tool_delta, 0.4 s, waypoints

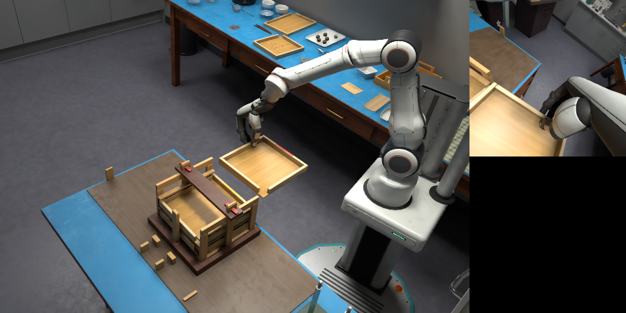R 139 1073 1352, 13 96 -23, -68 25 69, 6, tips 22 52 176, 34 79 178, 9 79 177, -14 58 82, -29 54 77. Base. Camera 1255, 5 65 76, 100 -7 0

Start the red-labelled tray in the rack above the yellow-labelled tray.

R507500501502499500494t504537484i496482492m499484491r500500499l501501500 B500500500
